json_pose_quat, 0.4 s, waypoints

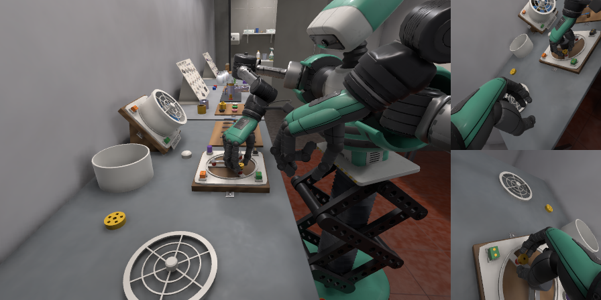R 419 78 908, -1 0 -100, 82 57 -1, 23, tips 14 28 124, 24 65 126, 6 65 125, -10 40 66, -22 40 58. L 365 356 1049, 0 -1 -100, -82 58 0, 24, tips 15 -27 124, 24 -67 125, 6 -66 125, -10 -41 66, -21 -39 60. Camera 523 656 1237, -9 -90 -43, -99 11 -1
{"right": {"position": [0.419, 0.078, 0.908], "rotation": [0.003, -0.465, -0.885, 0.004], "gripper": 0.023, "thumb": [0.014, 0.028, 0.124], "index": [0.024, 0.065, 0.126], "middle": [0.006, 0.065, 0.125], "ring": [-0.010, 0.040, 0.066], "little": [-0.022, 0.040, 0.058]}, "left": {"position": [0.365, 0.356, 1.049], "rotation": [0.003, 0.459, -0.889, 0.003], "gripper": 0.024, "thumb": [0.015, -0.027, 0.124], "index": [0.024, -0.067, 0.125], "middle": [0.006, -0.066, 0.125], "ring": [-0.010, -0.041, 0.066], "little": [-0.021, -0.039, 0.060]}}

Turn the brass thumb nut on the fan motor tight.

{"right": {"position": [0.420, 0.079, 0.909], "rotation": [0.005, -0.108, -0.994, -0.004], "gripper": 0.017, "thumb": [0.016, 0.030, 0.124], "index": [0.023, 0.063, 0.126], "middle": [0.006, 0.064, 0.125], "ring": [-0.010, 0.041, 0.066], "little": [-0.022, 0.040, 0.059]}, "left": {"position": [0.365, 0.357, 1.048], "middle": [0.006, -0.067, 0.125]}}
